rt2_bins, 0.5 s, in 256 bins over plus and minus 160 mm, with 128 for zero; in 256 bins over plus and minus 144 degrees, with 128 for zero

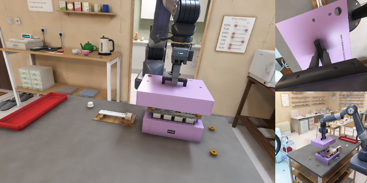R 539 122 1115, -1 0 -100, -100 -1 1, 15. Base. Camera 1094 84 1290, -91 -16 -39, -20 98 6

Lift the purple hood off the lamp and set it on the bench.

0 205 109 90 128 128 128 240 128 128 128
